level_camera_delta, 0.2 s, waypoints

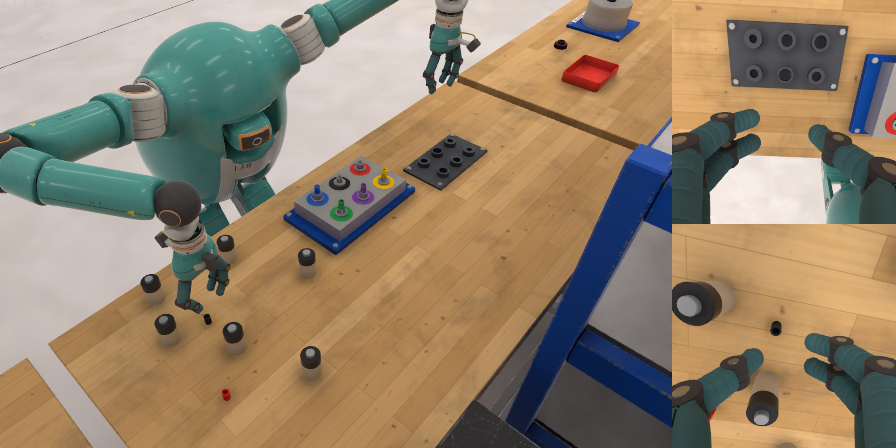R -254 764 599, 0 100 1, 48 -1 88, 33, tips 0 -26 145, 12 25 147, -12 24 147. L 242 629 1139, 0 100 1, -69 0 -73, 40, tips 0 29 145, 12 -28 147, -12 -27 146. Base. Camera 1700, -1 70 72, 100 2 0

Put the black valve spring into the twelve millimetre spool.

R495511494499500500499t500500500i500500500m500500500 L500500500500500500499t500500500i500501501m500500500 B500501500
